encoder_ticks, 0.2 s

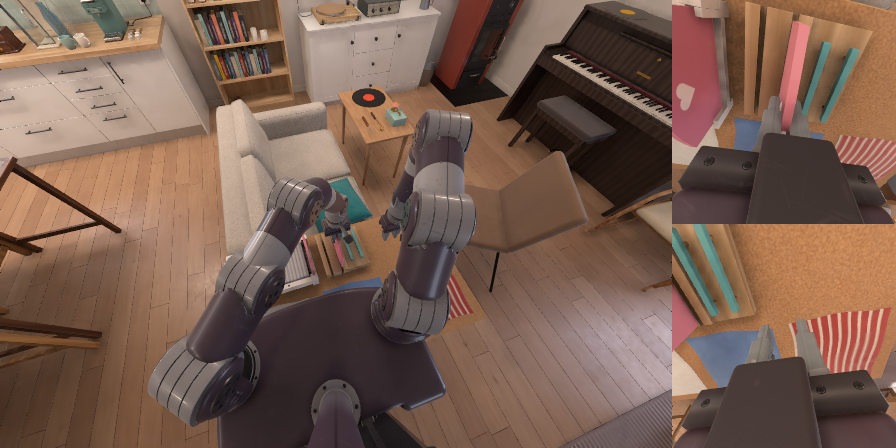R joints 28 39 27 108 2 8 -31, 347 -343 179, -1 1 -100, 0 -100 -1, 30. L joints -44 77 -12 83 1 33 43, 411 -150 150, -1 1 -100, 0 -100 -1, 12. Torso joints 846. Base. Camera 8 -23 947, 50 -16 -85, -30 -95 0
2370,2489,2350,3273,2073,2134,1701,30,1549,2919,1910,2991,2054,2428,2543,12,846,0,0,2048

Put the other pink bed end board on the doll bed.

2370,2489,2350,3273,2073,2134,1701,30,1549,2896,1908,3006,2054,2436,2543,0,846,0,0,2048
